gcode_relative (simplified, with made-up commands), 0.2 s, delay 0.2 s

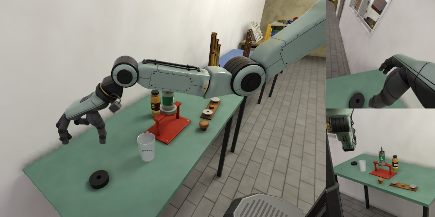R 589 653 1032, 10 12 -99, 67 73 16, 90, tips 20 2 149, 31 111 150, 8 111 150, -13 48 80. Camera 94 780 1401, 61 -60 -52, -71 -70 -3

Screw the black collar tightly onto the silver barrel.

G91 G1 X-0.7 Y-0.4 Z-16.8 A0.0 B0.0 C0.0 S90.5
